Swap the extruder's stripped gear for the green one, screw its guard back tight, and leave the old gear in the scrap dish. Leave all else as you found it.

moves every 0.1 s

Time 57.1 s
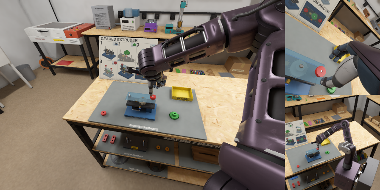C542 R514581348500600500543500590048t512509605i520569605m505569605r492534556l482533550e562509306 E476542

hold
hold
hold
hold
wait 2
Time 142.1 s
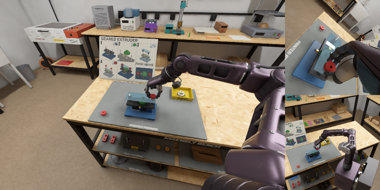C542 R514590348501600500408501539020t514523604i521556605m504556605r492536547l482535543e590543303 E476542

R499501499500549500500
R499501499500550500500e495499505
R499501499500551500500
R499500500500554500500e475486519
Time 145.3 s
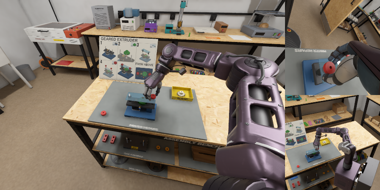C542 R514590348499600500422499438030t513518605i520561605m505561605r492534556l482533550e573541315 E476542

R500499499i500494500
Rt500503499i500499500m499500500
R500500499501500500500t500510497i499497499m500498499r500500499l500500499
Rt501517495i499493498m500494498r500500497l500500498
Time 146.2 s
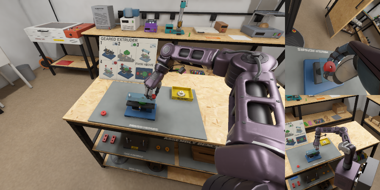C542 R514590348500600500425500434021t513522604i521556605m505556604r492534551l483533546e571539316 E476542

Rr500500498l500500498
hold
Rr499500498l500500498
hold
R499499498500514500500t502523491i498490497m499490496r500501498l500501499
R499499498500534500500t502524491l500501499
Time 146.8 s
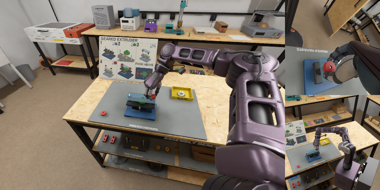C542 R514590348500600500419500441021t513522604i521556605m505556604r492534549l482533544e573539314 E476542

R499499498500547500500r500501499
R499499498500551500500i498489497r500501499l500501499
R499499498500550501500t503524491e528504478
R499499499500547501500
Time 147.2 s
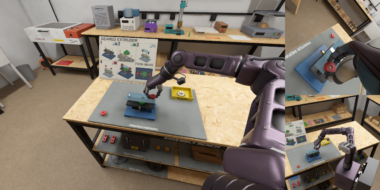C542 R514590348501600500400501509020t512523604i520556605m504556604r492535547l482535543e586540306 E476542

R499499499500547500500t503522492i498490497r499501499
R498499499500546500500t503521493m500491497e509506493
R498499499500545500500t503519494i498491497e503511500
R499499499500548500500m501492497
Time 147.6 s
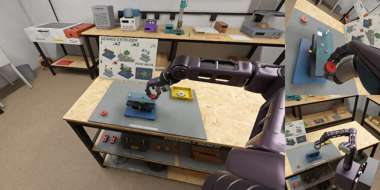C542 R513590348500600499429501571021t512523604i520556605m504557605r491536547l482535543e590542302 E476542

R499499499500551500500t503518495i499492498
R499499499501551499500
R499499499500552499500t504518494i499491498m500491497e465473520
R498500499500552499500e452454517
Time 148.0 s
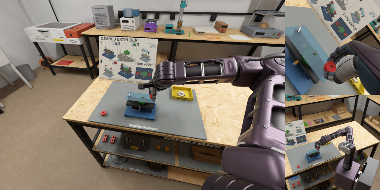C542 R513590348499600499497501600021t512523604i520556605m506558605r491536547l482535543e580535309 E476542

R499500499500552499500t504516495m499491497e441442510
R500499499500553498500e434445504
R500499500500547498500t503512497i499493498m500493498e440460500
R500498500500529499500t500504499i500498499m500498499e462477498
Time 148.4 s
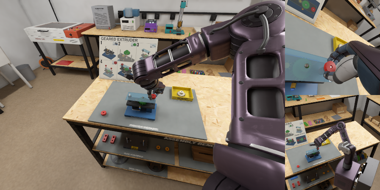C542 R514590348499600500566500575021t513523604i520557605m505558605r491536547l482535543e555514312 E476542

R500498499500506499500t499499500i500501500m501501500
R501499499499479499500t500497500i500504500m500503500e514497494
R501499499499458499500t500496500i500505500m500505500
R500499498500450500500i500503500m500504500e554521491
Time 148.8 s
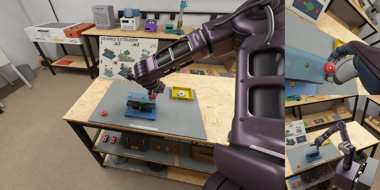C542 R514590348500600499546501589028t512520605i520560605m505561605r491536547l482535543e559512309 E476542

R499500498500448500500m500501500e564542493
R500500499500449500500t500498500r500499503l500499503e561556492
R500500499500449500500t501499500e554557488
R500500500501449500500t501499500r500498506l500498505e541551486
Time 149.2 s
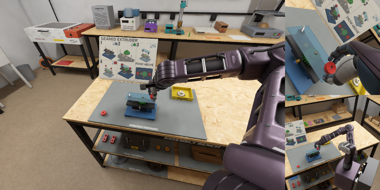C542 R513590348501600499471501596031t512518604i520561605m505562605r491535549l482534545e583532306 E476542

R501500500501449500500r500499503l500499502e527538487
R501500500500450500500
R500500500499452501500r500500502l501500501
R500500500499452501500r500499502
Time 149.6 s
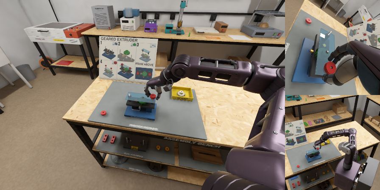C542 R514590348501600500413501550032t512517604i520561605m505562605r491534552l481533547e590542303 E476542

R500499500500453501500r500499502
R499499500500452501500r500500502l500500501
R499500500500449500500l500500501e474497521
R498500499500457500500l500500501
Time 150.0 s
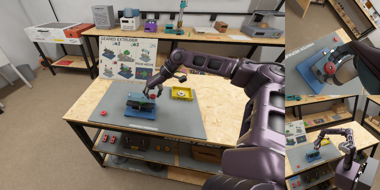C542 R514590348500600500402500480032t512517604i520561605m505562605r491533555l482533549e583543309 E476542

R498499499500467500500l500500501
R500500499500472500500
R500500499500474500500t500505500i500495500m500496500e478489511
R499500499501484500500l501500501e484483506
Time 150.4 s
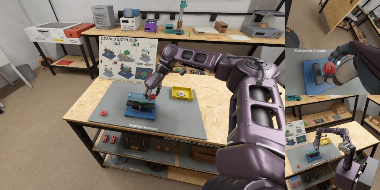C542 R514590348499600499421499438030t513518604i520560605m505561605r491534555l482533549e573542315 E476542

R499499499501494499500t500505500i500495500m500495500
Rt500502500i499499500m500499500
Rt501512497i499496499m500496499r500500499l500500499
Rt502522493i498490497m499492497r500500497l500500498
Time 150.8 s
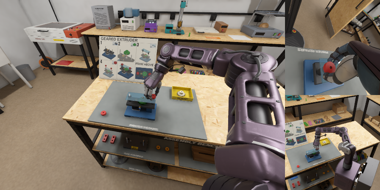C542 R514590348500600500425500434023t513521604i520556605m505557605r491534555l482533550e571539316 E476542

Rt503527490i498487496m499489495
R499499498500503500500l501500498
R499499498500520500500t503527489i498485495m500488495r500500498l501501498
R499499499500539500500t503527490r500500498
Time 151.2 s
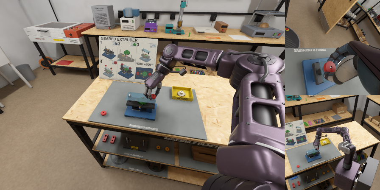C542 R514590348501600500413500451021t512523604i519556605m505556604r492534552l482533547e574539314 E476542

R499499498501548500500t503526490i499486495m500489496r500500498l500500498
R499499498501551500500t503525491i499487496m500490497r500500498l500500498
R499499499500550501500t503522492i499489497m500491497r500500498e526503479
R499499499500548501500t504519494i498491497m500492497r500501498l500500498
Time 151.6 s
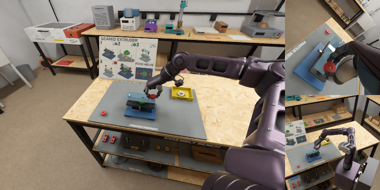C542 R514590348501600500403501524021t511523604i521555605m506556605r492534550l482534545e587540305 E476542

R499499499500545500500t504516495i498492498m499493498r500501498l500501498e512502489
R499499499500544500500t504514496i498493498m499494498e507507495
R499499499500546500500t504513497r500501499
R499499499501550500500t503514497i499492498m500493498r500501499l500501499
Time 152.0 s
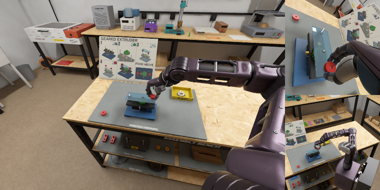C542 R514590348500600499440501580022t512522604i520556605m505557605r492535548l482535543e590541303 E476542

R499499499501551499500t503517495i499490497m500492497
R499500499500551499500t503519494i499489497m500491497r500501499e472482519
R499500499500552500500t504517495i498490497e461468519
R498500499500552499500e449454516
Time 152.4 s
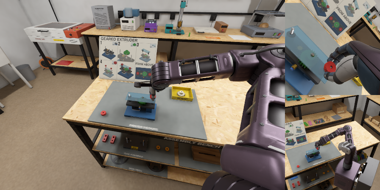C542 R513590348499600499513501599021t511523604i520556605m505557605r492536547l482535542e578532309 E476542

R499499499500553498500e438446510
R500499499500552498500e435451503
R500499499500543498500t502509498i499494499m500495499e445465499
R500499499500522499500t500501500i500499500m500499500e470482497
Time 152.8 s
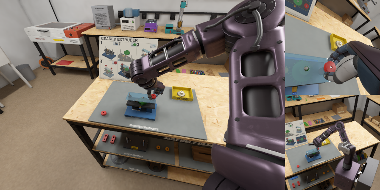C542 R514590348500600500571500571022t512522604i520557605m505557605r492536547l482535542e554513312 E476542

R500499499500497499500t499498500i500502500m500502500
R500499499500471499500t500496500i500504500m500504500
R500499498500455499500t500496500i500504500m500504500
R500500498500449500500e557526492
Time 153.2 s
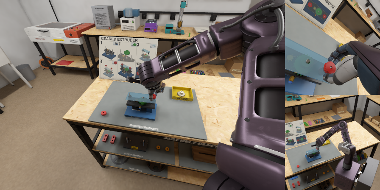C542 R514590348500600500531500595030t512518605i520561606m505561605r492536547l482535542e561513309 E476542

R499500498500448500500r500500502l500499503e565547493
R500500499500449500500t501499500r500499503l500499502e560556490
R501500500500449500500r500498506l501498505e549555486
R500499500500450500500m501500500r500499504l500499502e537549486
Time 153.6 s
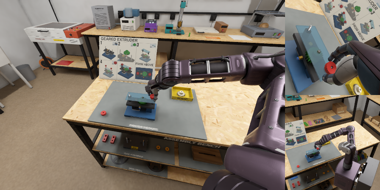C542 R513590348501600499456501590032t512517605i520561606m505562605r492534551l482533546e585533305 E476542

R500499500500450500500l501498503
R501500500500451501500r500500502l501499502
R500499501500452501500l501499502
R500500501500453501500r500500502e494510508
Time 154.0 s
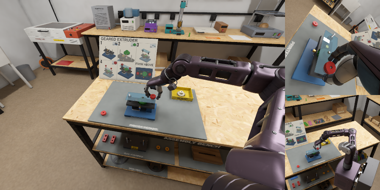C542 R514590348501600500407501538032t512517605i520561606m506562605r492534554l483532549e590543303 E476542

R499500500500452500500r500500502l500500501
R499500499500450500500
R498499499500451500500e474500521
R498499499500459501500l500501501
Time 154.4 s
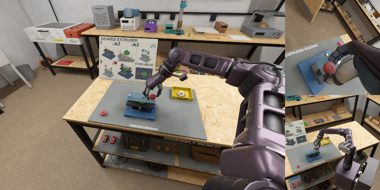C542 R514590348500600500405500468032t512517605i520561606m506562605r492534555l482532549e582545310 E476542

R499499499500469500500
R500500499500473500500e479493512
R499500499500477500500t500506500i500494500m500495500e478480509
R499499499500487499500
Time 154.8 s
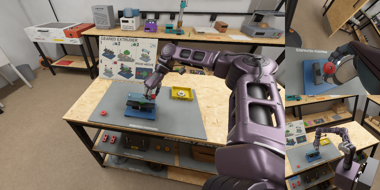C542 R513590348499600500424499435027t513519605i520559606m506559605r492534555l482533550e573541315 E476542

Rm500495500
Rt500505499i500499499m500499499
Rt501515496i499495498m499496498r500500498l500500498
Rt502524491i499489496m499491495
Rt503526490i498488496m499489495r500500497
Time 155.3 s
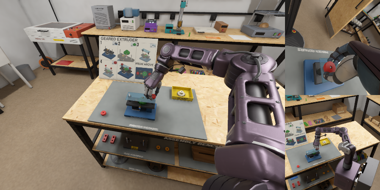C542 R514590348500600500424500434021t513522604i520556605m505556604r492534554l482533548e571540316 E476542

R499499498501506500500t503527490i498486496m500487496l501500498e505497497
R499499498501526500500m500488496r500500498
R499499498500543500500r500500498l501500498
R500499499500550500500t502525491i499488497m500490496r500500498l500500498
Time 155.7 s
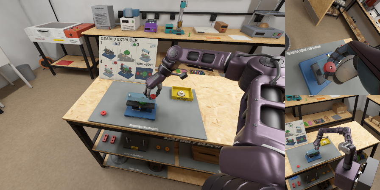C542 R514590348501600500403501474020t512522604i520555605m505556605r492534551l483533546e579539311 E476542

R499499499500550500500t502521493i499490497m500492497r500500498
R499499499500549500500t502517495i499492498m500493498r500500498l500500498e525506480
R499499499501548501500t502513496i498494498m499495498r500500498
R499500499501545500500t503510498i499496499m500496499r500501498l500501498
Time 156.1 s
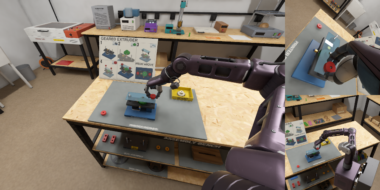C542 R514590348501600500411500545021t511522604i520556605m505557605r492534549l482533544e589540303 E476542

R499500499500545500500t503508498i499496499m500497499e506505496
R499500499500547500500t503511497i499494498m500494498r499501499
R499500499500550500500t504515496i499492498m499492497r499501499l500501499
R499500499500551500500t503517495i498490497m499491497
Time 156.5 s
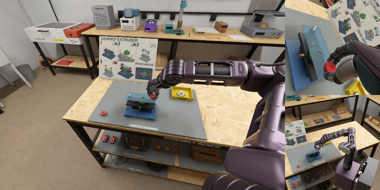C542 R513590348500600500462500592021t512522604i520556605m505557605r491535548l482535543e588540304 E476542

R499500499500552500500t504522492i498488496m500489495r500501499e467478520
R499500499500551499500t504522492m500488496e458463519
R499500499499551499500t504523492i498488496e446450514
R499499499499552499500i498487496m499488496e437444506
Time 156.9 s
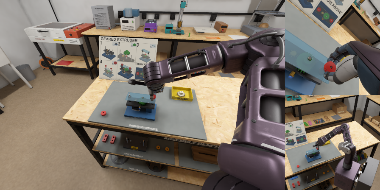C542 R513591348499600499536501593021t512523604i520556605m505557605r492536547l482535543e571526312 E476542

R500499499500552498500t504521493i498489497m500489496e434453501
R500499498500538498500t502510498i499495499m500495499e451470498
R500499498500516499500t499500500i500501500m500501500e476485497
R500499499500489500500t500497500i500502500m500503500
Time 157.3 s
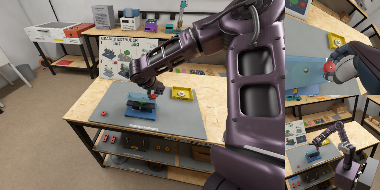C542 R514590348500600500570500571023t512521605i520557605m505558605r492536547l482535543e552511311 E476542

R500499499500465499500t500496500i500504500m500505500
R500500498500452499500e548514492
R499500498499448500500m500501500e561534493
R499499499499448500500t500498500i500501500r500500502l500500502e565551492
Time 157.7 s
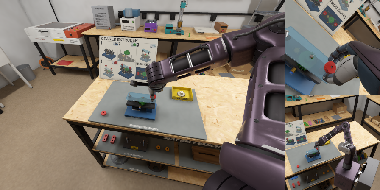C542 R513590348500600499506501600030t512518604i520560605m505561605r492536547l482535543e569518309 E476542

R500500499500449500500i500501500m500499500r500499503l500499503e559556488
R500500499501450501500m500501500r500498506l501498505e545554486
R500500500501449500500i500501500m500501500l500499503e533543486
R501500500500450500500t501500500r500500503l500500503
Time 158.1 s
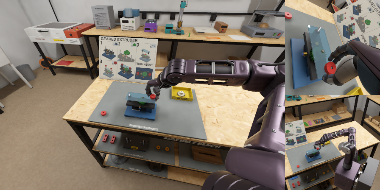C542 R513591348501600500435501576032t512517604i520561605m505562605r492534553l482533547e588539304 E476542

R501499500500453501500r500500502l500500502
R500499501500453501500r500500502e499510503
R499500500499452500500l500500501
R499500500499451500500l500500501
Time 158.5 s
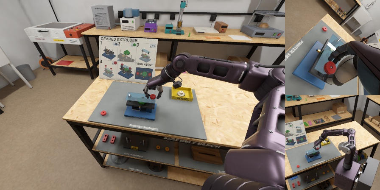C542 R514590348501600500401501516032t513517604i520562605m505562605r492534555l482533549e589544305 E476542

R499499500500449501500r500500501
R498499499500453501500
R498500499500464500500e477498516
R499500499500471500500
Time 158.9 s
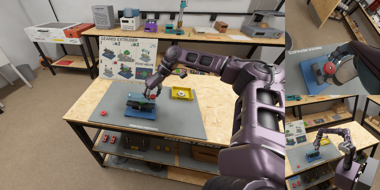C542 R514590348500600500411500454032t513517604i520562605m505562605r492534555l482533550e579544312 E476542

R499499499500474500500e479490511
R500500499500480500500t500505500i500495500m500495500e481481507
R500499499501490499500
Rt500505500i500495500m500495500
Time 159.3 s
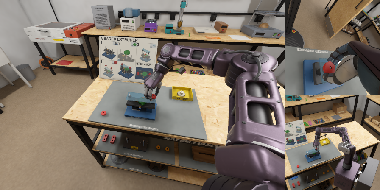C542 R514590348500600500425500434025t513520605i520557605m505558605r492534555l482533550e572539316 E476542

Rt500503499i500499499m500499499
R499499499500500500500t501512497i499496499m500496498r500500499l501500499
Rt502521493i498491497m500491496r500500497l501500498
Rt503526490i498488496m500489495
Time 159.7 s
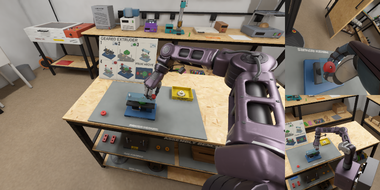C542 R514590348500600500425500434022t513522604i519556605m505556604r492534554l482533548e571539316 E476542

R499499498500512500500l500500498
R499499498501532500500t503526490i499487496m499488496r500500498l500500498
R499499498501546500500m499489496r500500498
R500499498500551500500r500500498l500500498
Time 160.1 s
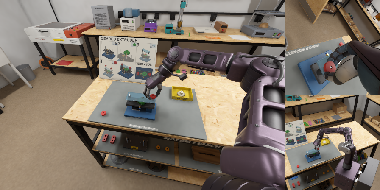C542 R514590348501600500402501480020t512523604i520555605m505556604r492534551l482533546e580540310 E476542

R499499499500549500500r500500498e529506478
R499499499500548500500t503525491r500500498l500501498
R499499499500547501500t504524491i498489497r500500498
R499499498500545501500e510503491
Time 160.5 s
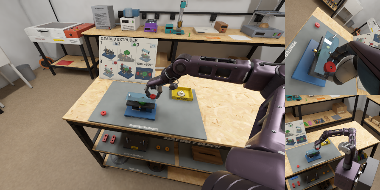C542 R514590348500600500413500549020t512523604i521555605m505556604r492534549l482534544e589540303 E476542

R499499499500545500500t504522492m500490496r500501498l500501499e504506498
R499500499500548499500t504521493i498490497l500501499
R499499499501551499500t504520494m500491497
R499499499501551499500t504519494r499501499e475483517
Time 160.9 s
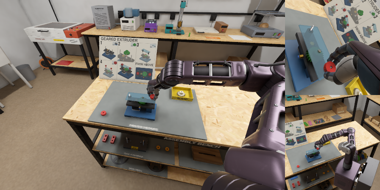C542 R513590348500600499468500595021t512523604i520556605m505556605r492535547l482535543e587540305 E476542

R499500499500552499500i498490497e465473520
R498500499500551499500t504518494e454460518
R499500499500552499500r500501500e442447512
R500499499500552498500t504519494e435446505
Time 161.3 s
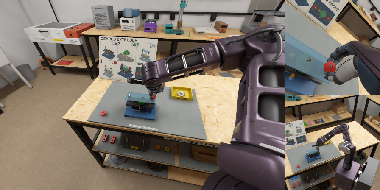C542 R513591348499600499542501591021t512523604i520556605m505556605r491536547l482535543e568524312 E476542

R500499499500549498500t503515496i499492498m500492498e437457500
R500499499500531499500t500505499i500497499m500497499e458475497
R500499499500508499500t499499500i500501500m500501500r500499500
R500499499500481499500t500497500i500503500m500503500e512497495
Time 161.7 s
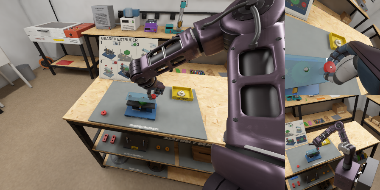C542 R514590348500600500568500573024t512521604i520557605m505558605r491535547l482535543e552511311 E476542

R500499499500460499500t500496500i499504500m500504500
R500499498500450500500i500503500e552519492
R500500498500449500500t500497500m500501500r500500501l500500501e564540493
R500500499500449500500r500499503l500498502e563554491
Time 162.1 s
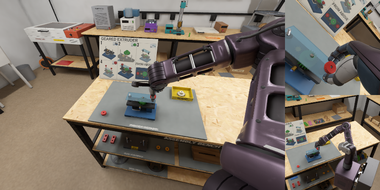C542 R513590348500600499501501600030t512518604i520561605m505561605r492535548l482535544e571520308 E476542

R500500500500448500500t501499500m501500500l501497503e554558488
R500500500500449500500i500501500r500499506l501498504e542551486
R501500500501450500500e528538487
R501500500501452500500m500501500
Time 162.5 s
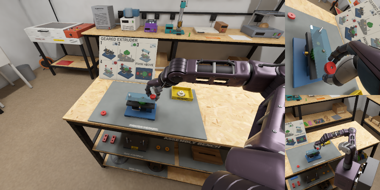C542 R514591348501600500431501573031t512517604i520562605m506561605r492534554l482533548e589540303 E476542

R500499500500453501500r500500502l500500501
R499499500499453501500l500500501e496511506
R499500500500452500500l500500502
R499500500500450500500
